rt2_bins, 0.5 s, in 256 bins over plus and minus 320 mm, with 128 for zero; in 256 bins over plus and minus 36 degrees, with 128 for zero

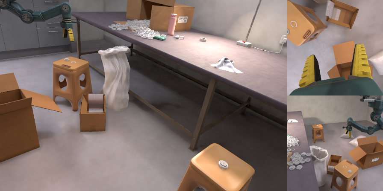R 224 -198 768, 0 0 -100, 0 -100 0, 92. Base. Camera -421 -1740 1243, 61 61 -50, 75 -66 11

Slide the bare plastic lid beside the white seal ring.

0 131 137 125 128 128 114 0 128 128 128
